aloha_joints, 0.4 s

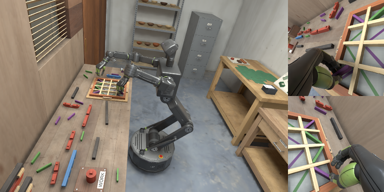R joints 79 36 -68 67 88 -63 -19, 639 -178 93, 2 4 -100, 70 71 4, 16, tips 15 31 124, 24 62 125, 7 62 125, -10 40 66, -21 39 60. L joints 109 4 -113 104 85 -98 140, 419 36 61, -8 8 -99, -69 -72 -1, 6, tips 14 -36 125, 23 -57 125, 6 -57 126, -10 -42 58, -22 -41 52. Torso joints 372. Base. Camera 348 1477 984, -9 -83 -54, -99 1 14
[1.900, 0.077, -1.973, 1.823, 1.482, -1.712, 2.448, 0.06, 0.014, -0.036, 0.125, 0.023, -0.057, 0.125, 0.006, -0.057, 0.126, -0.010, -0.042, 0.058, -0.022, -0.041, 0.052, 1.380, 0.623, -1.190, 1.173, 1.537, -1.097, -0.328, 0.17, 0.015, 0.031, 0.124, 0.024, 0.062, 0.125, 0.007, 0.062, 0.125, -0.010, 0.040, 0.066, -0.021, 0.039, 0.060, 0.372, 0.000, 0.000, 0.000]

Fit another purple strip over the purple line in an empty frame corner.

[1.900, 0.085, -1.973, 1.828, 1.480, -1.709, 2.446, 0.00, 0.014, -0.044, 0.122, 0.023, -0.054, 0.124, 0.006, -0.053, 0.124, -0.010, -0.042, 0.058, -0.021, -0.040, 0.053, 1.381, 0.621, -1.190, 1.174, 1.535, -1.096, -0.324, 0.17, 0.015, 0.031, 0.124, 0.024, 0.062, 0.125, 0.007, 0.062, 0.125, -0.010, 0.040, 0.065, -0.021, 0.039, 0.060, 0.372, 0.000, 0.000, 0.000]
